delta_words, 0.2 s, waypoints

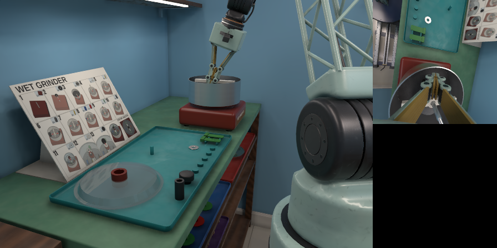R 101 220 1216, -31 95 12, -89 -33 33, 0. Base. Camera 408, 0 31 95, 100 0 0

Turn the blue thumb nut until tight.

R right 1 down 10 tipaway 0 open 1 B500500500
